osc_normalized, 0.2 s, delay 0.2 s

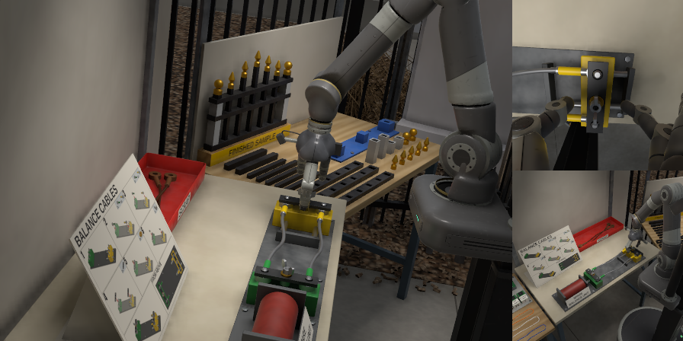R 410 -135 942, 2 0 -100, -10 -99 0, 75, tips 0 -50 176, 30 124 158, 0 48 178, -30 119 162. Camera 548 1756 1751, 0 -93 -38, -99 -5 13

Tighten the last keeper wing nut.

[0.000, 0.000, 0.037, 0.000, 0.000, 0.000, 0.02, 0.000, 0.000, 0.000, 0.000, 0.000, 0.000, 0.000, 0.000, 0.000, 0.000, 0.000, 0.000]
